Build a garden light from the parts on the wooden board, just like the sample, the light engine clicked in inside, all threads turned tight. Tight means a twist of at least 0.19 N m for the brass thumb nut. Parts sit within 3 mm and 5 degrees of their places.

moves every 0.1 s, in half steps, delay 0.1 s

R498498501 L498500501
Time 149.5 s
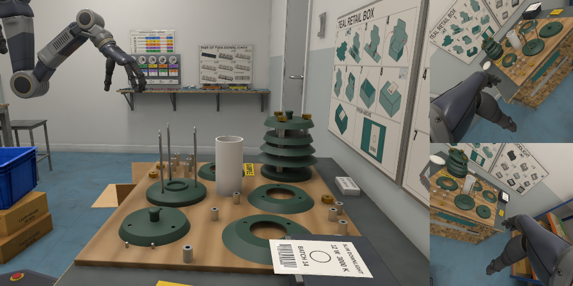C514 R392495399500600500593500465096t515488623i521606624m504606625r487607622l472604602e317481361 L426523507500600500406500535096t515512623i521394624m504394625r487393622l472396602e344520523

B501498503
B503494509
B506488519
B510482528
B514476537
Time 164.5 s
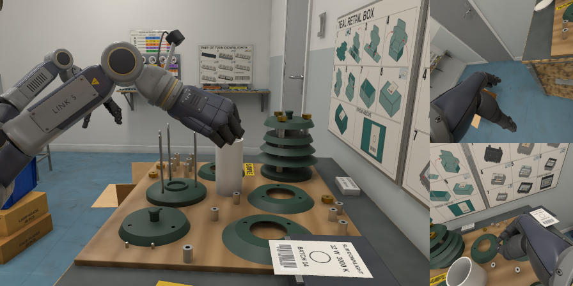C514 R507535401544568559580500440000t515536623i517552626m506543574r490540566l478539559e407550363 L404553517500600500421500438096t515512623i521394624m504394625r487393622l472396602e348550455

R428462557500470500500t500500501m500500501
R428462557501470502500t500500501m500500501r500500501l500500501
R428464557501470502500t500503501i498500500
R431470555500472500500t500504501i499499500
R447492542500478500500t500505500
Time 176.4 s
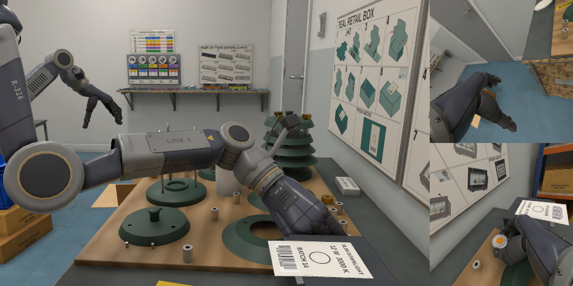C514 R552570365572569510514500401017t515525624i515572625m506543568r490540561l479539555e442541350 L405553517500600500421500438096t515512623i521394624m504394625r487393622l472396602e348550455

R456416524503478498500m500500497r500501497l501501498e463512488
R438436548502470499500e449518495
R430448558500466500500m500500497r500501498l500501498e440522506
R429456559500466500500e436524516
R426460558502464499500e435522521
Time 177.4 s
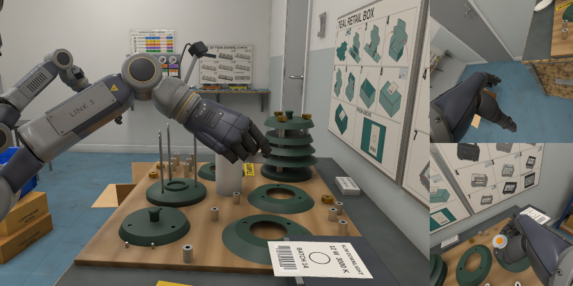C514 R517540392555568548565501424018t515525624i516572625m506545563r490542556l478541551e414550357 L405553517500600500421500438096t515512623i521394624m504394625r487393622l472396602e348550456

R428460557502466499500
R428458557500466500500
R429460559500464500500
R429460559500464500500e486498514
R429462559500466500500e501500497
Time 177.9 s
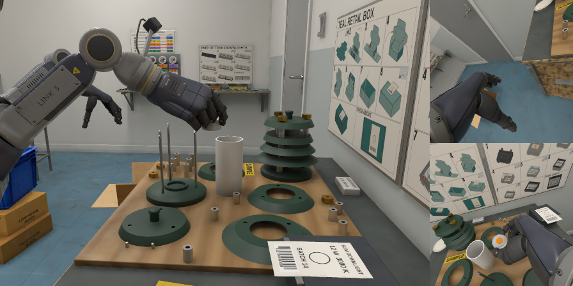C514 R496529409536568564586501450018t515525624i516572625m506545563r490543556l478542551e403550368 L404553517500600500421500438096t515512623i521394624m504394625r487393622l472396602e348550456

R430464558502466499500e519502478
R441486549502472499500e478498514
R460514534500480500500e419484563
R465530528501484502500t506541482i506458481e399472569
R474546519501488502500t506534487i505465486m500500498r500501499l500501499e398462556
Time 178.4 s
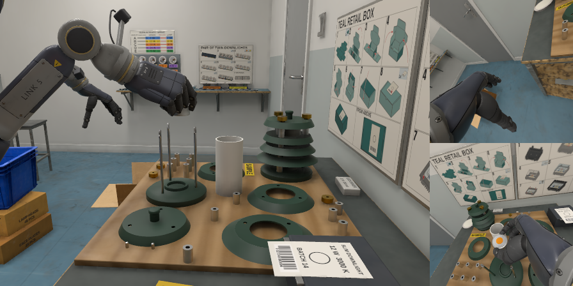C514 R480526422519568571596501473018t515525624i516572625m506545563r490543556l478542551e395549373 L405552517500600500421500438096t515512623i521394624m504394625r487393622l472396602e348550455

R488570508t504526492i503472491m500501498e401456539
R497572499t503520495i503479495e423460522
R499558496t501525492i504475492e453474509
R499534496t502530490i505471490m500499501r500499500l500500501
R499514498t502529491i505472491
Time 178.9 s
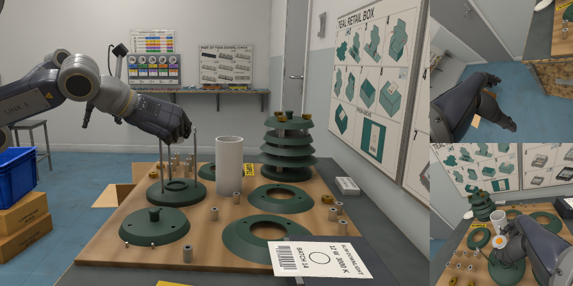C514 R478542424516568572597502477020t517524624i514571625m506546561r490544555l478543550e373539382 L404553517500600500421500438096t515512623i521394624m504394625r487393622l472396602e348550455

Rt501521494i504479494
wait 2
Rl501499500
R499500498
R499500496
R499502496
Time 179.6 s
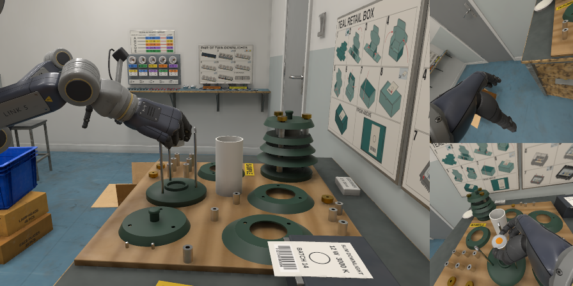C514 R478543424516568572597501477019t516524624i516571625m506545562r490543555l478542551e371538382 L404553517500600500421500438096t515512623i521394624m504394625r487393622l472396602e348550455

R501500497
hold
hold
hold
Re497496509
Re494490523
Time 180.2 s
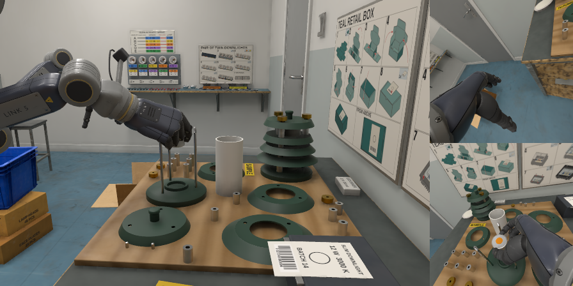C514 R478543424516568572597501477019t516524624i516572625m506545562r490543555l478542551e372538382 L404553517500600500421500438096t515512623i521394624m504394625r487393622l472396602e348550455

Re492486532
R498504501497500499500e491486530
R494522506493500500500e486486519
R492542510490500499500e480486506
R494564506e477480513
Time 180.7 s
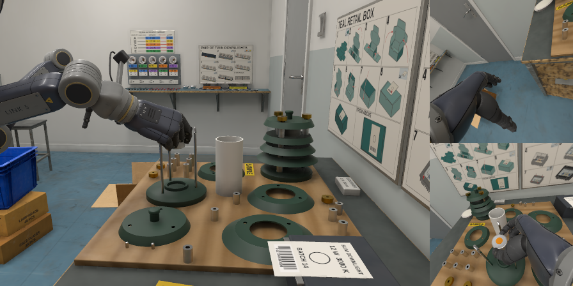C514 R478546424516570570597501476019t516524624i516572625m506545562r490543555l478542551e369535389 L404553518500600500421500438096t515512623i521394624m504394625r487393622l472396602e348550455

R497578499e482474527
R501578497t500522494i502478494m500500501e490482521
R501568497t501526492i503473491e498492511
R501548497t502531490i504469489e501496509
R501528497498500501500t504535487i506465486e502498506
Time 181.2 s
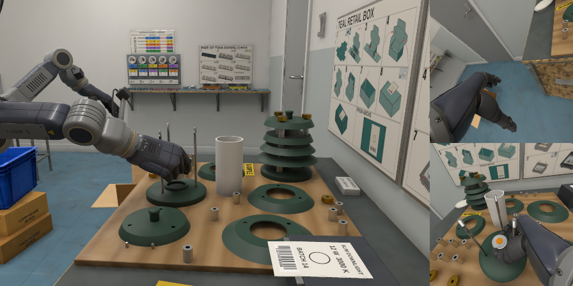C514 R477565425517571568597500477019t515524624i515571625m506545563r490543555l478542551e365530393 L404553518500600500421500438096t515512623i521394624m504394625r487393622l472396602e348550456

R499514498t504539484i507461483e502500503
Rt505543480i508458480e501502502
Rt504543480
Ri507457479
Rt504542481
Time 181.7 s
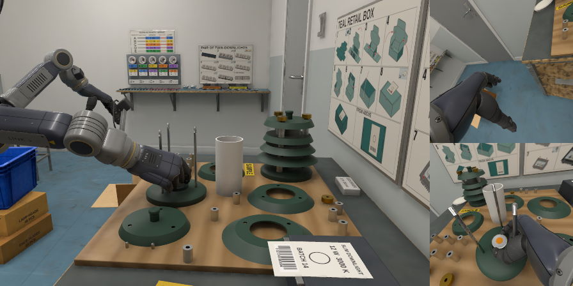C514 R477569425517572568597499476018t516525624i515572625m506545563r490543555l478542551e365530393 L404553518500600500421500438096t515512623i521394624m504394625r487393622l472396602e348550456

R501502497t504541481
Rt502534487i505463485m500500499
Rt501528490i504469489r500501500l500501500
Rt501519495i502479494
Rt501505499i500495499m500500501r500500499l501500500
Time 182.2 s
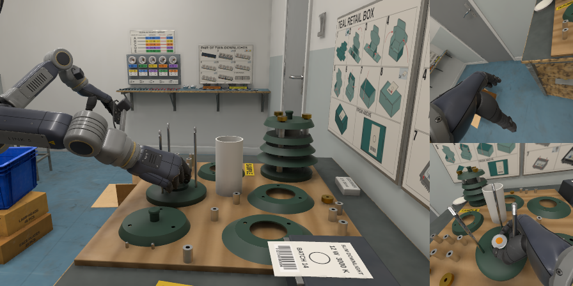C514 R477569425517572568597499476019t516524624i516572625m506545562r490543555l478542550e365530393 L404553518500600500421500438096t515512623i521394624m504394625r487393622l472396602e349550456

Rt501500500i499501500m500500501r500499500l500499500
Rt500499500i499503500
Rt500498500i500503500
Rt500495499i500505500m500500501r500500501l501500501
Rt499491500i500506500m500499505r500499502l501498503
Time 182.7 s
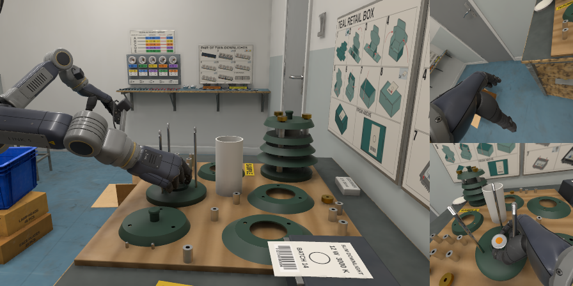C514 R477569425517572567597500476023t516522624i515575625m506545563r490543555l477541550e365530393 L404553518500600500421500438096t515512623i521394624m504394625r487393622l472396602e349550456

Rt499492500i500503500m500500506r500499505l501498505
R499496498t499494500i500499500m500500506r500499504l500499503
R499490498m500500506r500499507l501499506
R499486498t499499500m500499505r500499505
R499484498t500503500r500499505
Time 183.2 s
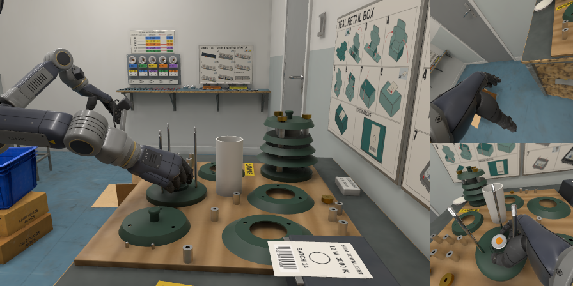C514 R477569425516572568597500477034t515512624i516578625m506544571r490541561l478539556e365530393 L404553518500600500421500438096t515512623i521394624m504394625r487393622l472396602e349550456

R499486498r500500502
Rt500503500
hold
hold
Ri505490500
Ri506490501
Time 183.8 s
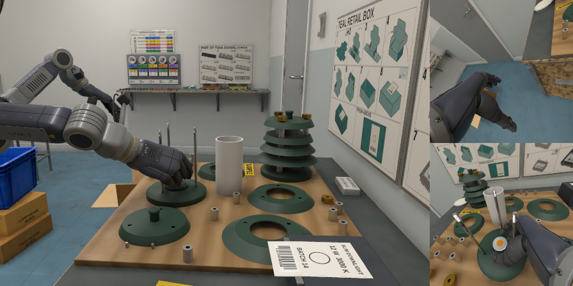C514 R477566425516572568597500477030t515515624i516578625m506544574r490540566l479539559e365530394 L404553518500600500421500438096t515512623i521394624m504394625r487393622l472396602e349550456

Ri505487500
Rt500501500i501487498
Ri500486497
Ri499486496
Ri499489497
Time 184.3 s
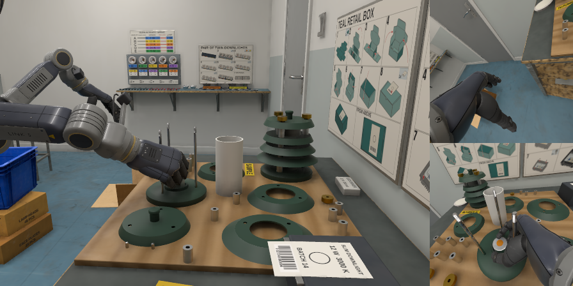C514 R477566425516572568597500477020t515515624i521558624m506544574r490540566l479539559e365530394 L404553518500600500421500438096t515512623i521394624m504394625r487393622l472396602e349550456

hold
hold
hold
hold
hold
R502506496
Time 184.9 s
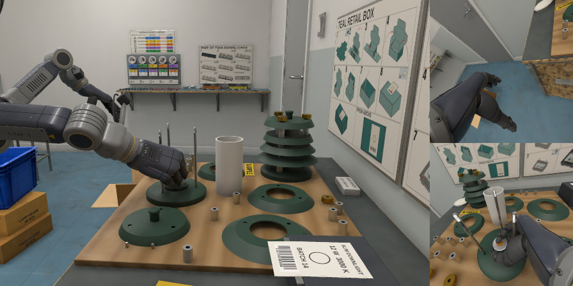C514 R477566425516572568597500477014t515516624i520547621m506544574r490540566l479539559e365530394 L404553518500600500421500438096t515512623i521394624m504394625r487393622l472396602e349550456

R506512494
R504514495
R501516497
R501522497i501502500
R499528496i501503501
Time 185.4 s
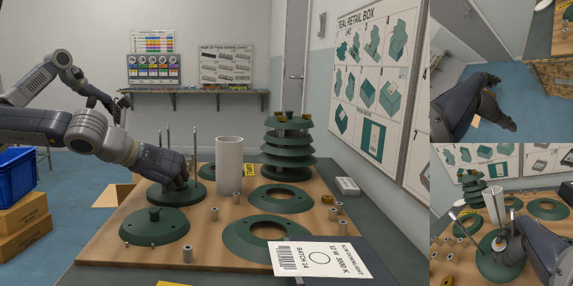C514 R478567425518571568597499476014t515516624i520546620m506544574r490540566l479539559e366531393 L404553518500600500421500438096t515512623i521394624m504394625r487393622l472396602e348550456

R498530497i501505502
R498530497i500505504
R498530497i499504503
Ri498503503
R499522498i498506503
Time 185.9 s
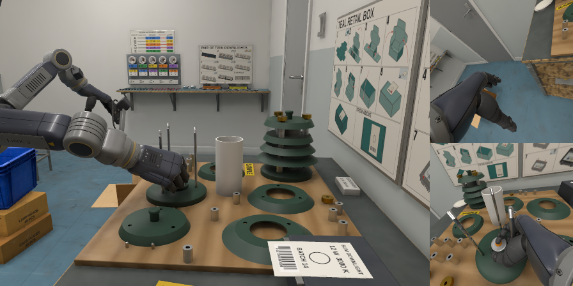C514 R478568425519570569597498476014t515516624i521545620m506544574r490540566l479539559e366531392 L404553517500600500421500438096t515512623i521394624m504394625r487393622l472396602e348550455

R498512497i498507504
R494502499i499509504
R496492501i500509504
R496490501i502508503e500490514
R497492499i503502500e499492510
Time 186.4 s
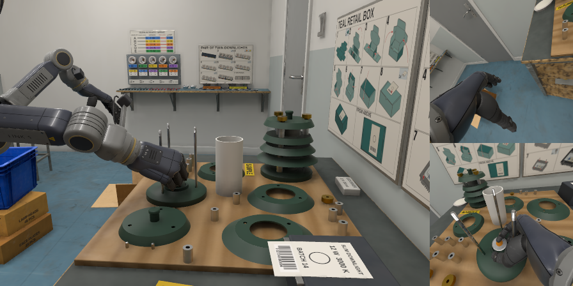C514 R477567425517572568597500476018t515516624i519553624m506544574r490540566l479539559e365530393 L405553517500600500421500438096t515512623i521394624m504394625r487393622l472396602e349550456

Ri501495498e502498503
Ri500493497
Ri499495498
hold
hold
Rt501502500i495527504
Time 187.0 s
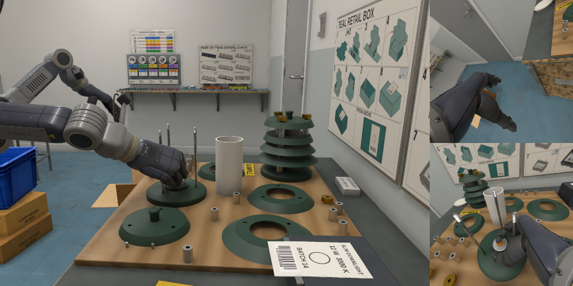C514 R477566425516572568597500477015t515516624i521548622m506544574r490540566l479539559e365529395 L404553517500600500421500438096t515512623i521394624m504394625r487393622l472396602e349550456

R499500498502500499500t501500500i494530504
R501508497504500499500i495524502
R504518495507500500500
R507518496506500498500e507510488
R505514497506500498500e506504498
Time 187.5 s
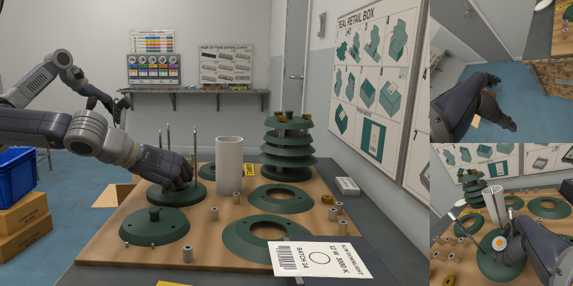C514 R478568425517569570597500477029t515516624i515577625m506544574r490540566l479539559e365531392 L404553518500600500421500438096t515512623i521394624m504394625r487393622l472396602e348550456

R502510496t499500500
hold
Rt499501501
hold
Rt500500501i500496500
Rt501500500
Ri500496500
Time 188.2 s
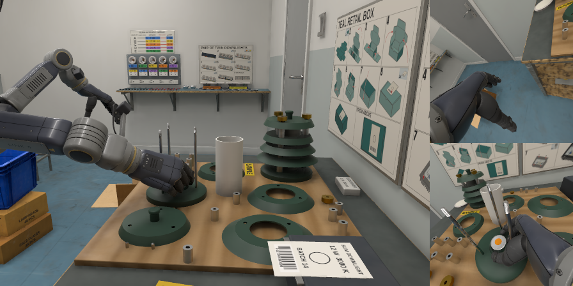C514 R478570425518568571597500476030t514515625i515577625m506544574r490540566l479539559e366531392 L404553518500600500421500438096t515512623i521394624m504394625r487393622l472396602e348550455

Ri500496500
Ri500496500
Rt500501500i500496500
Ri500496500
Rt500509499i500494499
Rt502526494i503477493m500500498r500500498l500501498
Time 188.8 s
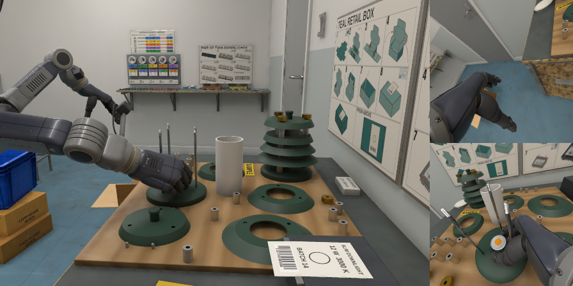C514 R478570425518568571597500476027t515515625i515570625m506544574r490540566l479539559e366531392 L404553518500600500421500438096t515512623i521394624m504394625r487393622l472396602e348550455

Rt504541486i506463483m500500497r500500497l501500497
Rt504542484i507458478m500500497l501500497
R502498499t504544483i507458478m500500497r500500497l501500497
R502496499m500500497r500500497
Rt505543482m500500497l500500498
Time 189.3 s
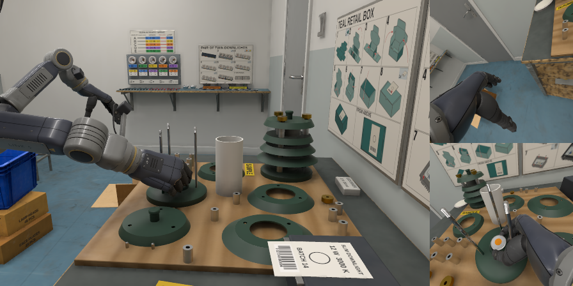C514 R478570425517568572597500476020t515520624i516568625m506544570r490540562l479539556e366531392 L404553518500600500421500438096t515512623i521394624m504394625r487393622l472396602e348550455

R501496497m500500497r500500497l500500498
hold
Rm500500497r500501497l500501498
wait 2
Rt503533489i505466486m500501499
Rt501512498i501488497m500501500
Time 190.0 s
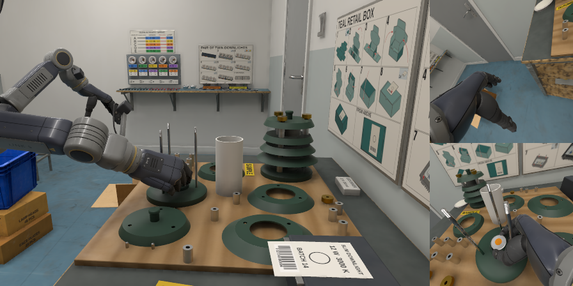C514 R478570425517568572597500476020t515521624i516568625m506544564r491541557l479540552e366531392 L404553518500600500421500438096t515512623i521394624m504394625r487393622l472396602e348550455

Rt500499500i500501500m500500501r500500501
Rt500498500i500502500
Rt500497500i500503500
Rt500497500i500503500
Rt501495500i500507500m500499504r500500502l500499504
Ri500505500m500500506l500499503
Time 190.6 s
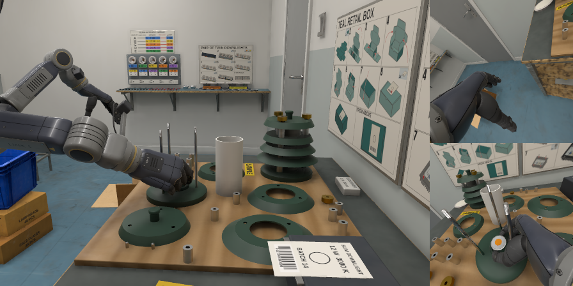C514 R478569425517568572597500476027t514516624i515573625m506544565r491541558l479540552e366531392 L404553517500600500421500438096t515512623i521394624m504394625r487393622l472396602e348550455

Rt501498500m500500506r500499506l499501504
Rt501500500i500501500m500500505l500500504
R500496500t501501500r499500504
R499480498t501502500r499500502l501499503
R499460498r500500502
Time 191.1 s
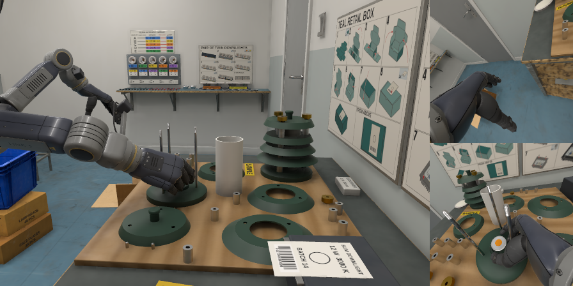C514 R478568425517568572597500476032t515513624i515577625m506543573r490540565l478539558e366531392 L404553517500600500421500438096t515512623i521394624m504394625r487393622l472396602e348550455

R500438500t500502500m500500501r500500501
R499422498t500502500
R499412498e512492533
R500408500t500502501e519496536
R500412500t500502501e526502528
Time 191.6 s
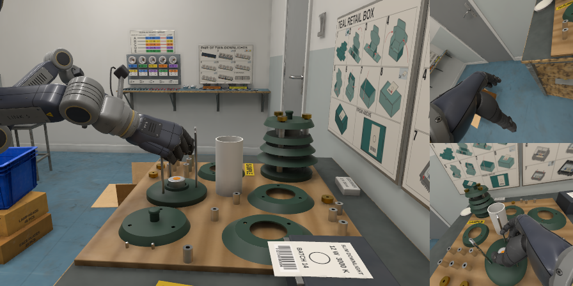C514 R478549425518568571597500476029t515516624i515577625m506543574r490540566l479539560e366529398 L404553517500600500421500438096t515512623i521394624m504394625r487393622l472396602e348550455

R499420498t500501500e530506523
R499438496t500499500e528508517
R499458496e522506512
R499478498
hold
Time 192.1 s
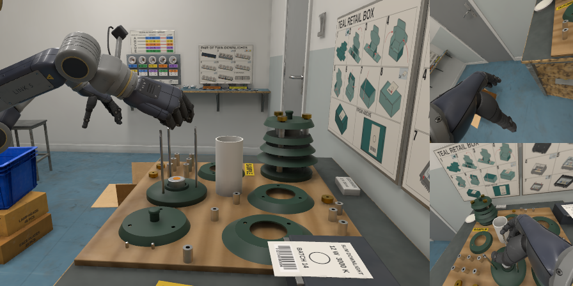C514 R478532425517568571597500476029t515516625i515577625m506543574r490540566l479539560e373530404 L404553518500600500421500438096t515512623i521394624m504394625r487393622l472396602e348550455

hold
hold
R494498523494504502500t500506499i500496500
R490498550486510504500
R487496571483514507500t500505500i500496500e463440539
R484494585480516506500t500503500i500496500e473452528
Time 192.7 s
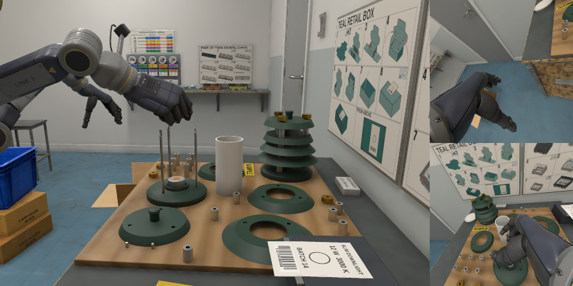C514 R477532430518572567596501473024t515520624i515574625m506543574r490540566l479539560e370525407 L405553517500600500421500438096t515512623i521394624m504394625r487393622l472396602e348550455

R482494593477518508500t500503500i500496500e492474520
R482498600475520509500t500504500i500496500e517492522
R486514598475520509500t500506499i500495499m500500499e533506524
R487538590477520508500t501520495i502480495m500500497r500501498l500500498e533500528
R491564570481516508500t500506499i500494499m500501500r500500499l500500499e526498521
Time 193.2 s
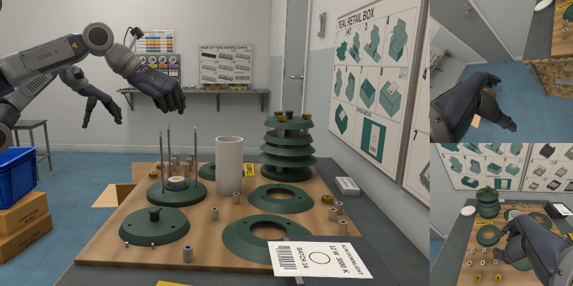C514 R473533456521586546590501457015t515525624i516569625m506543574r490540566l479539560e370519415 L404553518500600500421500438096t515512623i521394624m504394625r487393622l472396602e348550455

R491586549490510507500t501515496i502485496m500500498r500500498l500500498
R495598525495506503500t499489503i498511503m500500502r500500501l500500501
R498600508498502501500
R500584500r500500502
R499560498
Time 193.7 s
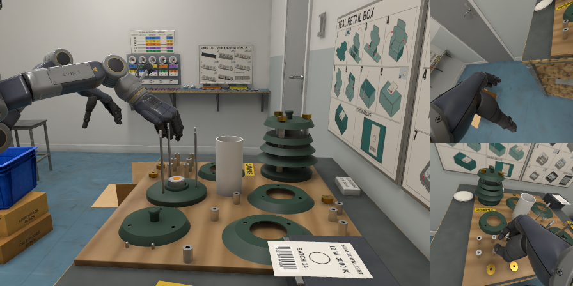C514 R471556468522591535586499448008t515530624i515564625m507543574r490540565l478539559e376523415 L404553518500600500421500438096t515512623i521394624m504394625r487393622l472396602e348550455

R498534497e501504497
R498514497i500501500
hold
R501500497
hold
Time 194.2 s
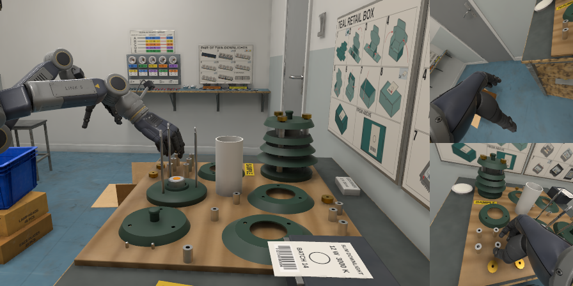C514 R471565468521591535586500449015t515525625i515568625m507543574r490540566l478539559e376525413 L404553518500600500421500438096t515512623i521394624m504394625r487393622l472396602e348550455

hold
hold
R499510498498500501500
R499520498
R501522497
R501518497501500502500
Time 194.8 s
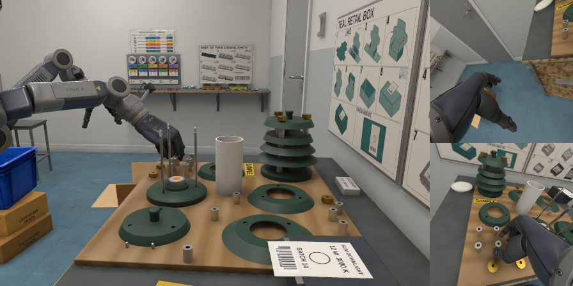C514 R471568468521592534586500449015t515525625i515568625m507543574r490540566l478539559e377525413 L404553518500600500421500438096t515512623i521394624m504394625r487393622l472396602e348550455

R501512497
hold
R499500498
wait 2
R498500497
hold
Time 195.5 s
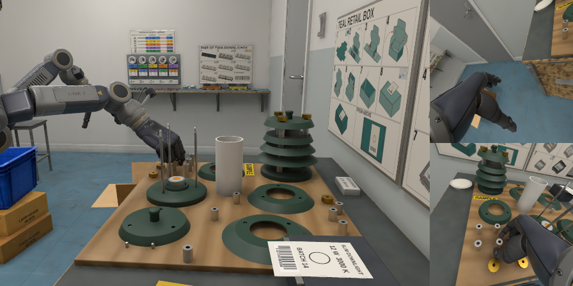C514 R471571468520592535586500449015t515525625i515568625m507543574r490540566l478539559e377526412 L404553518500600500421500438096t515512623i521394624m504394625r487393622l472396602e348550455

hold
hold
Rt500506500i500495500
hold
Rt500506500i500494500
Rt500505500i501494500
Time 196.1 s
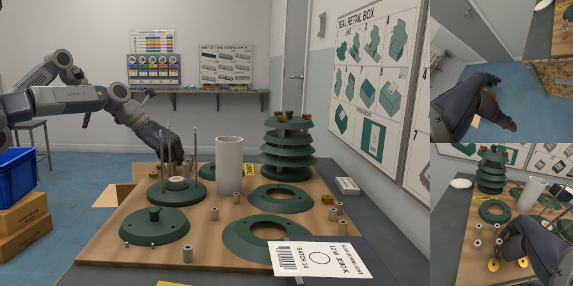C514 R471571468520592535586500449008t515530625i515564626m507543574r490540566l478539559e377526412 L404553518500600500421500438096t515512623i521394624m504394625r487393622l472396602e348550455

Rt500505500i501494500
Rt500505500i501494500
Rt500503499i500497499
Rt501507497i501493497m500500498r500500498l501500499
Rt501511496i502489496m500500497r500500497l501500497
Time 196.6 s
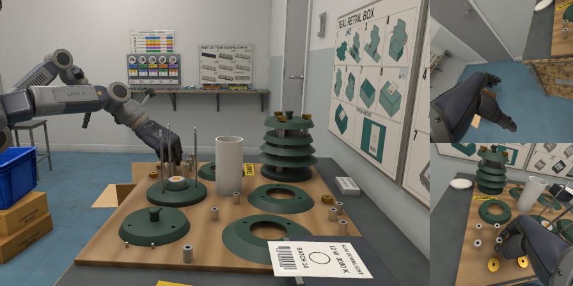C514 R471571468520592535586500449003t515533625i516560626m507543574r490540566l478539559e377526412 L404553518500600500421500438096t515512623i521394624m504394625r487393622l472396602e348550455

Rt501512496i502489496m500500497
R499490496m500500497r500500497l501500497
R499476496m500500497r500500497
R499464498m500500497l501500498
R499454498m500500497r500500497l500500498
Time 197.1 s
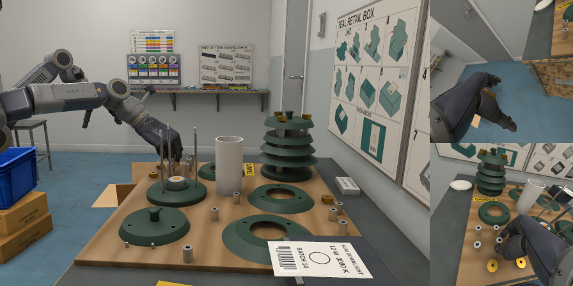C514 R471568468520592534586500449002t515534624i516559625m507544570r490540561l479539555e377526413 L404553518500600500421500438096t515512623i521394624m504394625r487393622l472396602e348550455

R501454497
R501462497m500500497r500501497l500500498
R501476497
R499490498m500500497r500501498l500501498
hold
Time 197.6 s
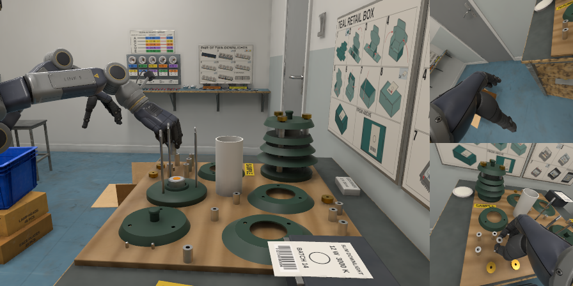C514 R471559468520592534586500449002t515534624i516559625m507544566r490541558l479539553e375522415 L404553518500600500421500438096t515512623i521394624m504394625r487393622l472396602e348550455

hold
Rm500501498r499501499l500501499
R501496497 L501496497
R501490497e502492499 L501488497e501490502
R501480497t502512497r500502499l500501500e502482499 L499478498e500478500
R498470497e502470499 L499470498e499468498
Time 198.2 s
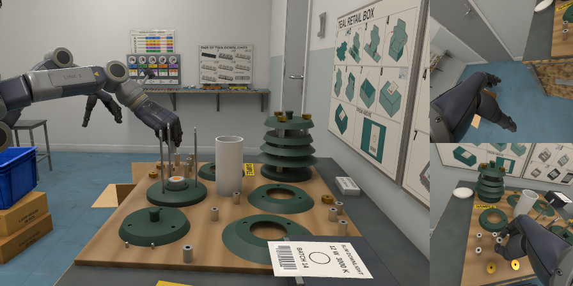C514 R471557468520592534586500449003t515534624i516559625m507545562r490542556l478541551e375521416 L405551518500600500421500438096t515512623i521394624m504394625r487393622l472396602e349549456

R498460497e500462500 L498462497e500462500
R501452497e499456503 L499452496e503458505
R501448497e501454504 L501446497e506458508
R501450497e499456503 L501450497e504458507
R499456498e501458502 L499456498e502460503
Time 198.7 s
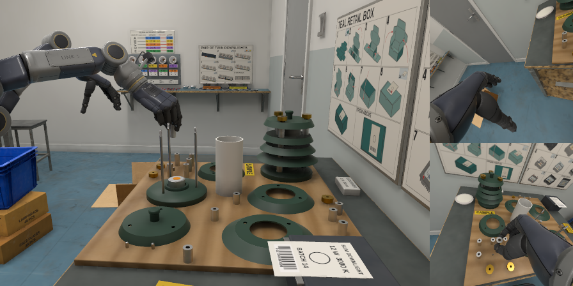C514 R471545468520592535586500449002t516534624i516559625m507545562r490543556l478542551e375510416 L404539518500600500421500438096t515512623i521394624m504394625r487393622l472396602e349539456

R499462498e502462499 L499460498e500460500
R499462498e502460499 L501460497e500460500
R501458497e501458502 L501458497e500460500
R501456497e501458502 L501456497e501460502
R499460496e500460500 L498458497e500460500
